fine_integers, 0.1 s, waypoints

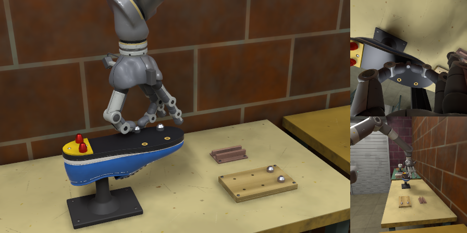R 663 221 178, 0 0 -100, 5 -100 0, 10, tips 0 -18 158, 30 103 173, 0 15 160, -30 103 173. Base. Camera -113 767 626, 70 -59 -41, -65 -76 -1
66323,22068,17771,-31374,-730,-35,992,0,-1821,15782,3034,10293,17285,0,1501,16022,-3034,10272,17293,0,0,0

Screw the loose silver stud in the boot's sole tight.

66393,22082,17710,-31382,-722,-22,0,0,-1123,15405,3034,9925,17500,0,306,15346,-3034,9892,17514,14,1,0
